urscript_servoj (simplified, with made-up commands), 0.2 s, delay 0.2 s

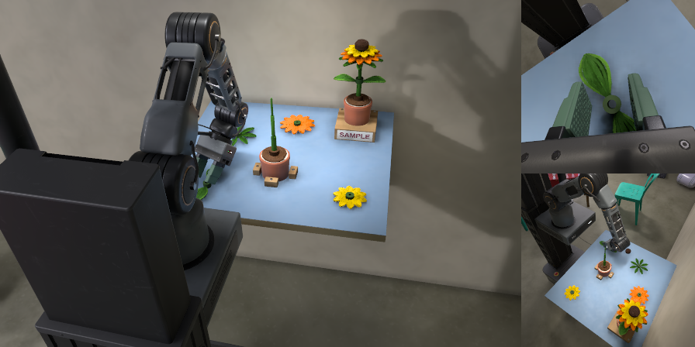R joints -1 49 105 18 69 12, 375 62 840, -65 28 -70, 40 92 -1, 43. Torso joints 517. Base. Camera -589 -400 1668, 75 24 -62, 25 -97 -6
servoj([-0.0210, 0.8508, 1.8410, 0.3214, 1.2089, 0.2037])
rq_move(138)
set_torso([0.517])
set_base([0.000, 0.000, 0.0000])

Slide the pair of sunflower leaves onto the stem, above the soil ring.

servoj([-0.0204, 0.8852, 1.8262, 0.3233, 1.1899, 0.1968])
rq_move(205)
